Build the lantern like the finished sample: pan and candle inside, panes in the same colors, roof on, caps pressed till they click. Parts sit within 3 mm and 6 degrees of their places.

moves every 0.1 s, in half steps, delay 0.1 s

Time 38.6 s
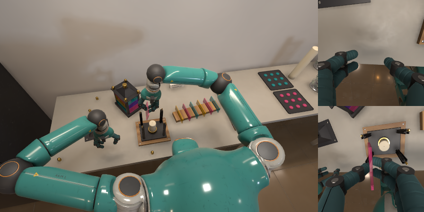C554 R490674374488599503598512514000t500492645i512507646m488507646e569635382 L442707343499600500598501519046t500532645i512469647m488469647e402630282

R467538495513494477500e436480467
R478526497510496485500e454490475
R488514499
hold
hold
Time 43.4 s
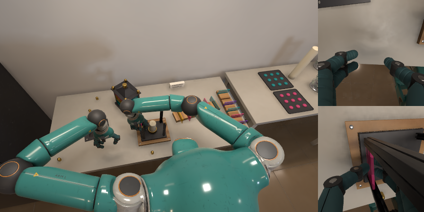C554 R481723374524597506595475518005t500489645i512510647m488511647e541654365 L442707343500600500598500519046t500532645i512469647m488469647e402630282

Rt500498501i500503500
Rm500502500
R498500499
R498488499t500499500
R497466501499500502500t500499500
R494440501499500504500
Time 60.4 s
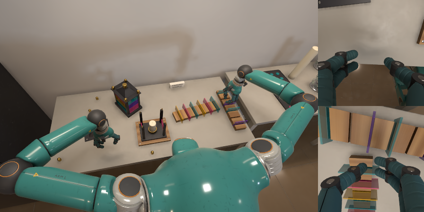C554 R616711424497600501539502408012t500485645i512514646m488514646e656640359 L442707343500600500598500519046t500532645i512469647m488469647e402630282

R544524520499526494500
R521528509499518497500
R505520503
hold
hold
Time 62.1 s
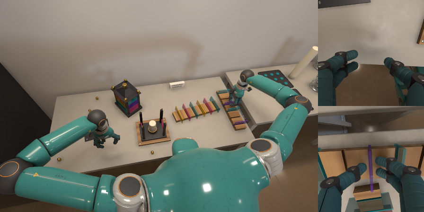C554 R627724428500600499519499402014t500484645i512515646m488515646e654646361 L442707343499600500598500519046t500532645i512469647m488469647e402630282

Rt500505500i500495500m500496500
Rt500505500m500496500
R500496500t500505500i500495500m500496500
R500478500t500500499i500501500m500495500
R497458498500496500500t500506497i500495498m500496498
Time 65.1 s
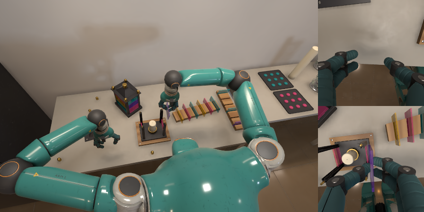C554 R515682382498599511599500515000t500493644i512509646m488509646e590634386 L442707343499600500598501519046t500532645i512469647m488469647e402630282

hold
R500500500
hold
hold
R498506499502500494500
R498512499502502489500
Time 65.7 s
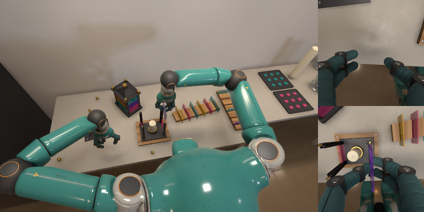C554 R512681381498599511598500519000t500493644i512509646m488509646e587633386 L442707343500600500598500519046t500532645i512469647m488469647e402630282

R496514499504502486500
R496514499504500486500
R497516498501500491500
R498520499
R500520500
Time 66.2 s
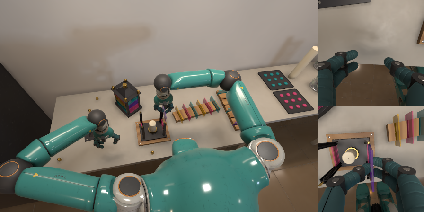C554 R512685381508599513598489518000t500493644i512509646m488509646e581633385 L442707343499600500598500519046t500532645i512469647m488469647e402630282

R500514500
R500508500
R501508498
R501508498496500499500
R500506500491500499500
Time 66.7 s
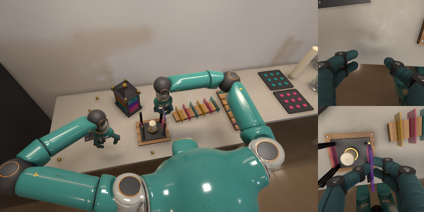C554 R512689381508599513598489518000t500493644i512509646m488509646e581635385 L442707343499600500598500519046t500532645i512469647m488469647e402630282

R499506502491500499500
R499506504491500499500
R499510504489500498500
R499512504492500497500
R499508504496500499500
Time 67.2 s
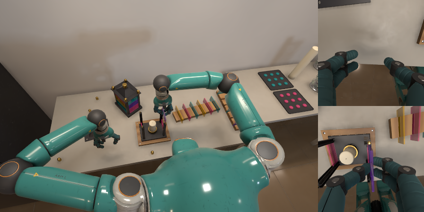C554 R512691381510599505598490519000t500493644i512509646m488509646e580638385 L442707343499600500598501519046t500532645i512469647m488469647e402630282

hold
hold
hold
R500518500
R500538500
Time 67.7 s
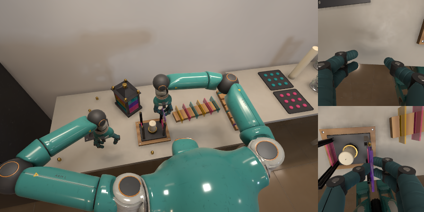C554 R512692382510599503598490519000t500493644i512509646m488509646e580639385 L442707343499600500598501519046t500532645i512469647m488469647e402630282

R500552500t500525485i500477487
R500558500
R500560500
R502554501
R502540501
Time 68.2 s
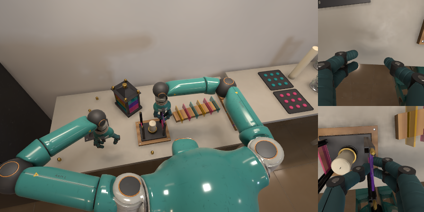C554 R511705382510599503598490520000t500493644i512508646m488509646e580646385 L442707343500600500598500519046t500532645i512469647m488469647e402630282

R501528498
R501514498
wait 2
Rt500513494i500488495m500488495
R502500501t500501500i500499500m500499500
Rt500499500i500501500m500501500
Rt500498500i500503500m500503500
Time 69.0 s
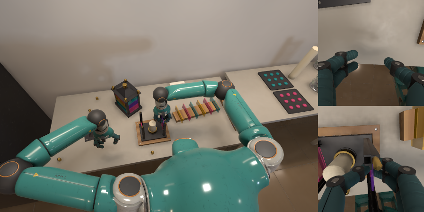C554 R512711382510599503598490520001t500491645i512509647m488509646e581649385 L442707343499600500598500519046t500532645i512469647m488469647e402630282

Rt500497499i500504499m500504499
Rt500495500i500505500m500505500 L500500500
Rt500494500
hold
hold
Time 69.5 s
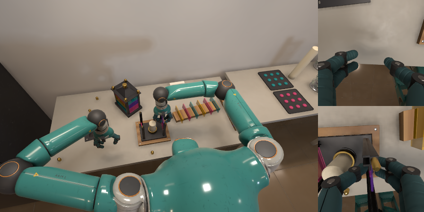C554 R512712382510599503598490520012t500485645i512514646m488514646e581649385 L442707343499600500598500519046t500532645i512469647m488469647e402630282

hold
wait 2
R498488499
R498466499500502500500
R513454502500510500500
R538460504500524500500
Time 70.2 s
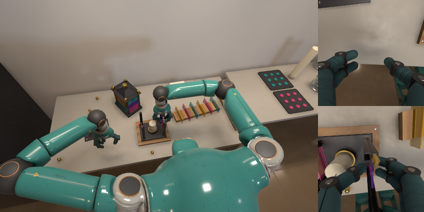C554 R512708381510599503598490519014t500483645i512515646m488515646e581648385 L442707343499600500598500519046t500532645i512469647m488469647e402630282

R566476505502534501500
R588496508502536501500
R601510507501536503500
R604512507501538503500
R604512507500538500500
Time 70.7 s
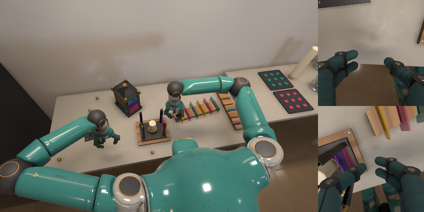C554 R530704383508600501599492491014t500483645i512515646m488515646e600645387 L442707343500600500598500519046t500532645i512469647m488469647e402630282

R603512508500536500500
R603514508502536501500
R603512508501538503500
R603512508501538503500e600484454
R603512508502536501500e596478446
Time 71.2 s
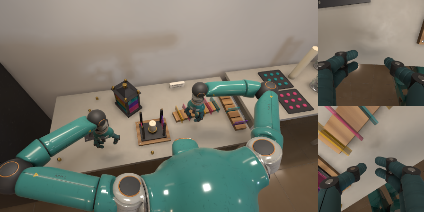C554 R558707385506600500590494457014t500483645i512515646m488515646e629645379 L442707343500600500598500519046t500532645i512469647m488469647e402630282

R604514507500536500500e590478440
R603512508502536501500
R603514508502538501500
R603512508501536503500
R603512508501536503500
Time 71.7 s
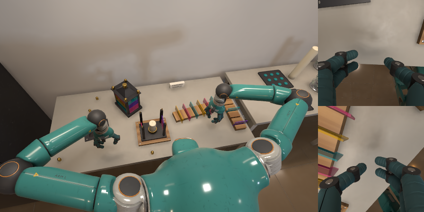C554 R586710386504600499570497429014t500483645i512515646m488515646e653639362 L442707343500600500598500519046t500532645i512469647m488469647e402630282

R603510508502538501500
R603512508502538501500
R603512508502536501500
R601512507501536503500
R598510508501534503500
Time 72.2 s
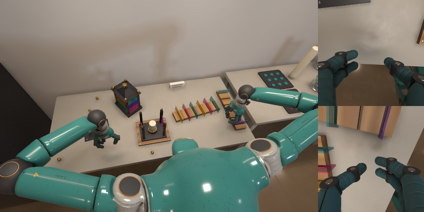C554 R613714388502600499542499409014t500483645i512515646m488515646e666629343 L442707343500600500598500519046t500532645i512469647m488469647e402630282

R585510506502530501500
R562508505502522501500
R537504503502514501500
hold
R503500499
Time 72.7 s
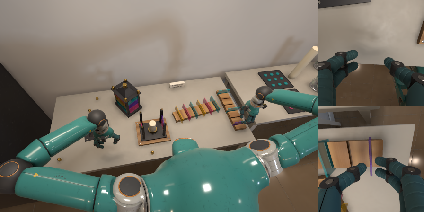C554 R633716389499600500519500402014t500483645i512515646m488515646e668623333 L442707343500600500598500519046t500532645i512469647m488469647e402630282

hold
hold
R502518501499500497500
R502536501
R500542500
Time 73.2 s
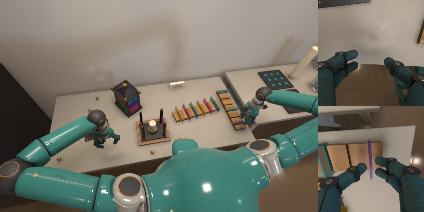C554 R634718389501600500518500402014t500483645i512515646m488515646e668623333 L442707343499600500598500519046t500532645i512469647m488469647e402630282

R500534500
R500520500
hold
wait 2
Rt500504500i500496500m500496500
R502500501500498500500
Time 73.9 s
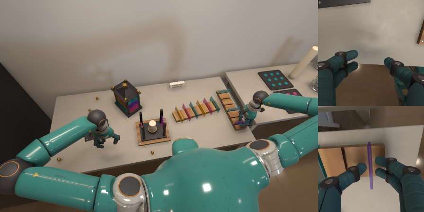C554 R633724389501600500518500402014t500483645i512515646m488515646e668627336 L442707343499600500598500519046t500532645i512469647m488469647e402630282

Rt500504500i500495500
Rt500504500i500495500m500496500
Rt500504500i500495500m500496500
Rt500504500i500495500m500496500
Rt500499500i500499500m500496500
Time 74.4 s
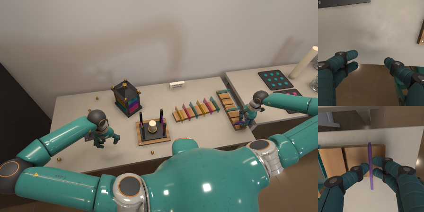C554 R634724390501600500519500402003t500489645i512509647m488509646e668627336 L442707343499600500598500519046t500532645i512469647m488469647e402630282

R500496500t500505498i500496498m500497499
R496480499t500517491i500487493m500489494
R487462498500496500500t500527484i500480489m500482490
R453458495500488500500t500528482i500478488m500479488
R417462491500478500500t500527483m500480489
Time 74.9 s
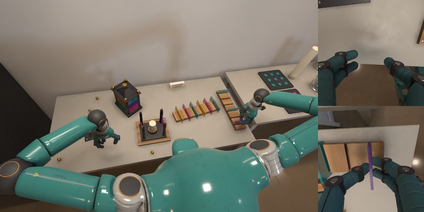C554 R632719389501600500521500402000t500491644i512507646m488507646e668625335 L443707343499600500598501519046t500532645i512469647m488469647e402630282

R400464488500472500500t500526484
R398464487503472499500
R396464486503472499500e476520551
R397464489501472498500e472520560
R397462489500472500500e463524567
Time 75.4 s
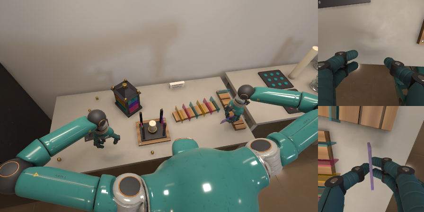C554 R605709386501600502545502411000t500492644i512507646m488507646e665629344 L442707343499600500598501519046t500532645i512469647m488469647e402630282

R395464488500472500500e452524572
R396464486503472499500
R396464486503472499500
R396466486500472500500
R397462489500472500500
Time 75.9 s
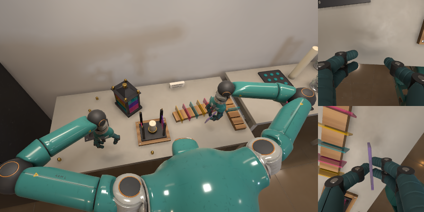C554 R577699383501600504567502426000t500492644i512507646m488507646e651635363 L442707343499600500598501519046t500532645i512469647m488469647e402630282

R397462489501472498500
R395464488501472498500
R395464488503472499500e397490549
R395464488502472501500e397484540
R398462487502472501500
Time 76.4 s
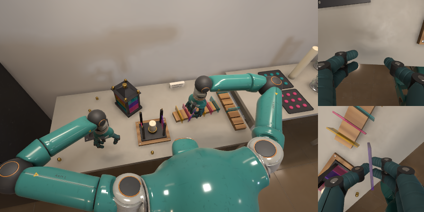C554 R549689381502600506584502445000t500492644i512507646m488507646e625636380 L442707343499600500598501519046t500532645i512469647m488469647e402630282

R396462486503470499500
R398464487503470499500
R395464488502472501500
R397462489502472501500
R397464489503472499500
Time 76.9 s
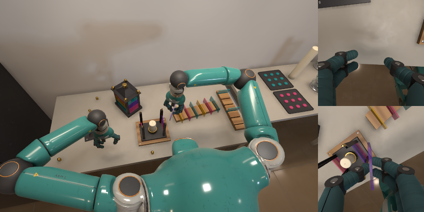C554 R520679377500600508595502470000t500492644i512507646m488507646e596632386 L442707343499600500598501519046t500532645i512469647m488469647e402630282

R398464487503472499500
R396464486503472499500
R395470488502470501500
R400484488502468501500
R422518491504466501500
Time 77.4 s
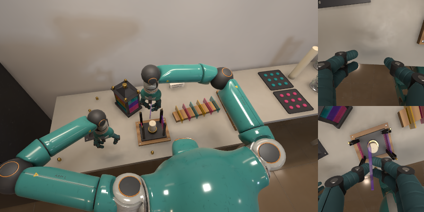C554 R492670374500600509600501497000t500492644i512507646m488507646e568626380 L442707343499600500598501519046t500532645i512469647m488469647e402630282

R446550495504468501500
R472558498502476501500
R491548499502484501500
R498528499502492501500
hold
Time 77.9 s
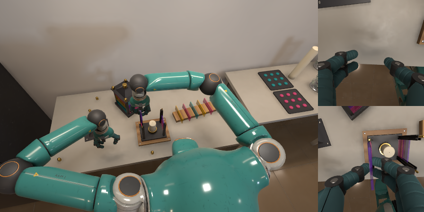C554 R482681373498599511598500519000t500492644i512507646m488507646e557631376 L442707343499600500598501519046t500532645i512469647m488469647e402630282

hold
hold
R502500501
hold
R502500501
R502500501
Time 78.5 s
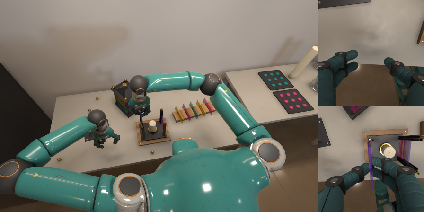C554 R482682373498599511598500520000t500492644i512507646m488507646e558631377 L442707343499600500598500519046t500532645i512469647m488469647e402630282

Rt500525485m500479488
hold
hold
R497510501500502493500
R496520499502504487500
R496524499502502489500
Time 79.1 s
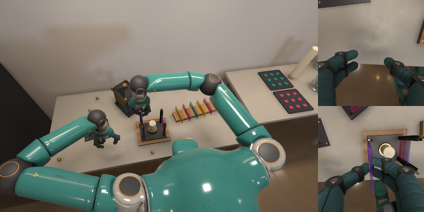C554 R482682374499599511598498519000t500491644i512507646m488507645e557632376 L443707343499600500598501519046t500532645i512469647m488469647e402630282

R498522499
R502518501
R500514500
R498510499
R499508497
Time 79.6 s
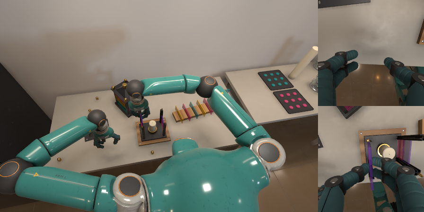C554 R482688374504599512598494518000t500491644i512507646m488507645e554634375 L443707343499600500598501519046t500532645i512469647m488469647e402630282

R501506498497500498500
R502506501492500497500
R499506502489500498500
R499506502489500498500
R498510503491500499500
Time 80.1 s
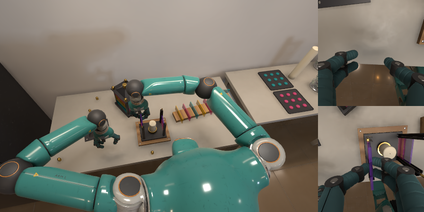C554 R482690373506600507598493518000t500491644i512507646m488507645e553635375 L442707343499600500598501519046t500532645i512469647m488469647e402630282

R499512504491500499500
R501508503
hold
hold
hold
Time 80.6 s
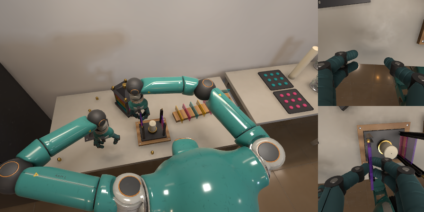C554 R482692374507600501598493519000t500491644i512507646m488507645e553637375 L442707343499600500598500519046t500532645i512469647m488469647e402630282

hold
R500518500
R500538500
R500552500
R500558500
R500560500
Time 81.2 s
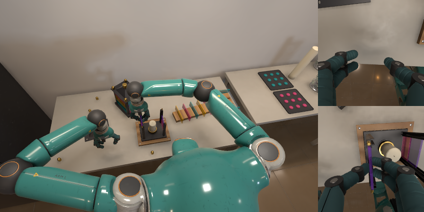C554 R482698374507600502598493519000t500491644i512507646m488507645e553641375 L442707343499600500598500519046t500532645i512469647m488469647e402630282

R500554500
R500540500
R500526500
R500512500
hold
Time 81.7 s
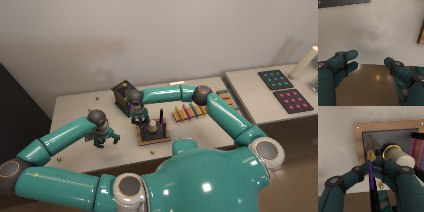C554 R482711374507600502598493519000t500491644i512507646m488507645e553648375 L442707343499600500598500519046t500532645i512469647m488469647e402630282

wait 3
Rt500513494i500488495m500489495
Rt500501500i500499500m500499500
Rt500499500i500501500m500501500
Rt500498500i500503500m500502500
Rt500497499i500503499m500503499
